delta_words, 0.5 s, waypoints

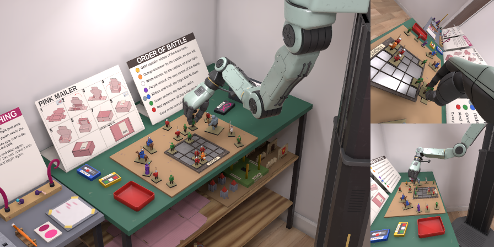R 20 1273 1951, -18 97 15, -83 -7 -55, 1, tips 20 41 149, 22 69 150, 8 53 76, -13 51 68. Base. Camera 1370, -1 55 83, 100 1 0

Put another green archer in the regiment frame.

R right 9 down 29 near 15 tipnear 1 ccw 7 close 1t501510497i502491497m500500500r500500500 B500500500
